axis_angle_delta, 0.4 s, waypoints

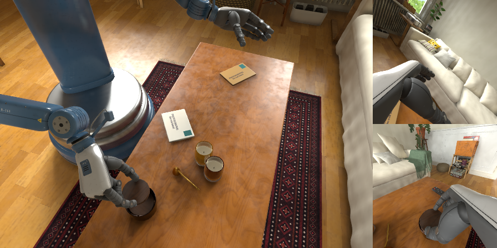R 708 28 516, 22 50 -84, 92 -39 1, 38, tips 22 25 177, 22 107 178, 9 63 90, -15 60 80, -31 60 72. L 375 695 676, 94 15 -31, 19 -98 8, 136, tips 21 15 175, 30 -148 177, 6 -149 178, -18 -150 173, -40 -147 146. Camera 1042 52 1225, -55 27 -79, 44 90 0

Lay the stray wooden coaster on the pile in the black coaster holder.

right position: 3.2 -3.8 -0.4; rotation: -0.25 0.10 -0.96 1.6; gripper: 2.3; thumb: 0.2 2.8 -0.5; index: 0.3 -2.8 -0.7; middle: 0.0 -0.1 0.0; ring: 0.0 0.0 0.0; little: 0.1 0.0 0.0
left position: 0.0 0.0 0.0; rotation: -0.85 0.49 0.18 0.1
